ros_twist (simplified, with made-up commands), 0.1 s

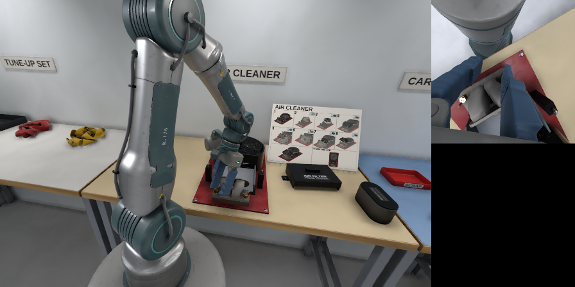R 220 -217 81, -10 33 -94, 96 29 0, 40. Base. Camera -322 -41 536, 85 -27 -45, -29 -96 2

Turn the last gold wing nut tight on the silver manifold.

twist: {linear: {x: -0.016, y: 0.015, z: -0.043}, angular: {x: 0.00, y: 0.00, z: 0.00}}
gripper: {position: 0.040}
cmd_vel: {linear: {x: 0.000, y: 0.000}, angular: {z: 0.00}}
